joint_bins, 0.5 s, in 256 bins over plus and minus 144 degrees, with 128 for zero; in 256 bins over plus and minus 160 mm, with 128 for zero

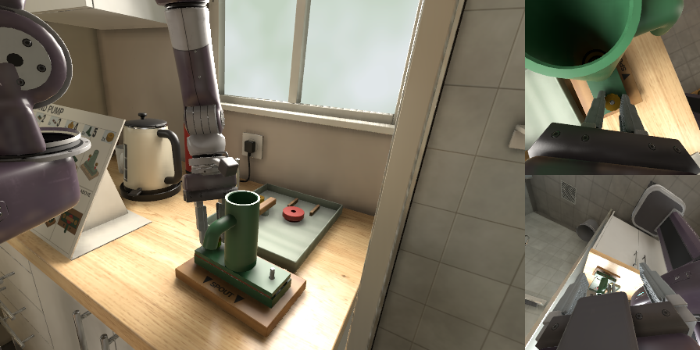R joints 4 6 -4 132 34 51 27, 341 -113 324, 3 44 -90, -80 -53 -28, 94. L joints 75 6 66 98 -132 -25 -157, 189 392 74, 27 -21 -94, -59 -81 1, 28. Torso joints 859. Base. Camera 493 44 375, -47 81 -35, 85 52 6

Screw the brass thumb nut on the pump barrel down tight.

128 128 128 128 128 128 128 255 125 134 123 126 112 124 124 53 128 128 128 128
